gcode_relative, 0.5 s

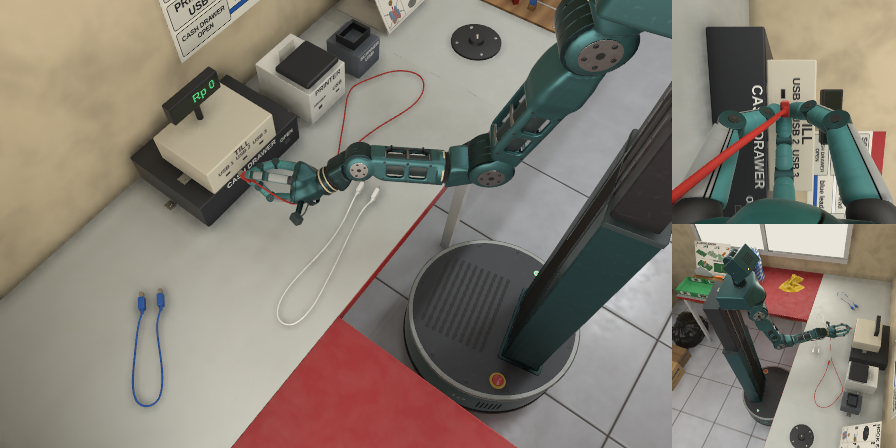R 617 229 911, 96 27 0, 13 -48 87, 3, tips 0 -10 152, 12 7 152, -4 3 150. Base. Camera 104 759 1918, 25 -43 -87, -89 -46 -3

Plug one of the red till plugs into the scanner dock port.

G91 G1 X0.3 Y-0.1 Z-0.6 A0.0 B0.0 C0.0 S0.0
M100 (thumb) -0.5 -5.6 3.6
M100 (index) 6.0 4.0 5.0
M100 (middle) -6.7 3.8 4.0
